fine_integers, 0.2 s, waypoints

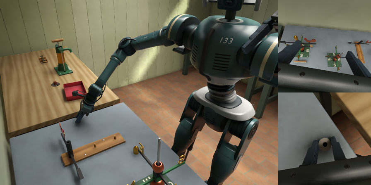R 525 -501 19, 50 -25 -83, -44 -90 0, 29. L 363 316 603, 76 -16 -63, -23 -97 -4, 110. Base. Camera 830 498 761, -51 -70 -50, -81 59 0
52482,-50145,1920,28123,-6426,8518,2914,36321,31633,60332,27567,-3500,13202,11000,0,0,0

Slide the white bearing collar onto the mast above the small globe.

52481,-50144,2720,28173,-6437,8688,1780,36319,31633,60333,27566,-3499,13203,11000,28,9,5
